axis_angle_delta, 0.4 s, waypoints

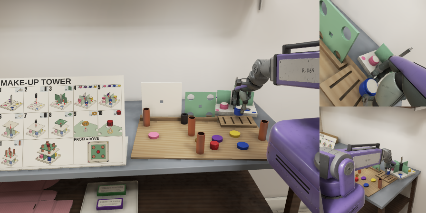R 637 41 67, -1 3 -100, 100 6 -1, 33, tips 15 21 122, 24 69 123, 6 69 123, -8 28 65, -17 31 57. Base. Camera -376 524 538, 91 -13 -39, -14 -99 -1

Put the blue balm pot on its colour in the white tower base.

position: 3.2 -5.5 0.0; rotation: 0.00 -0.01 -1.00 34.0; gripper: 1.8; thumb: 0.2 2.0 -0.6; index: -0.1 -1.0 -0.2; middle: 0.0 -1.1 -0.4; ring: 0.0 0.0 -0.1; little: 0.0 0.0 0.1
